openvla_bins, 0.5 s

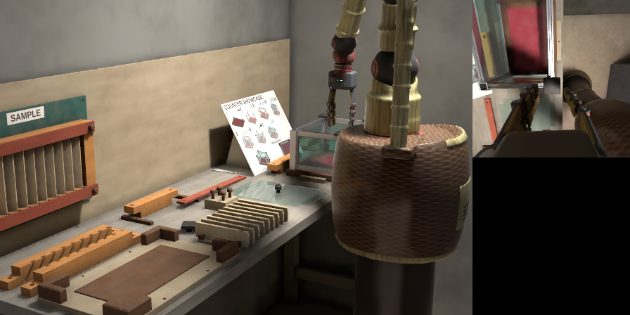R 376 -130 2424, 0 97 25, 87 12 -48, 58. Base. Camera 1556, -1 -97 -25

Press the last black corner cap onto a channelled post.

76 149 80 129 84 117 112 128 128 128
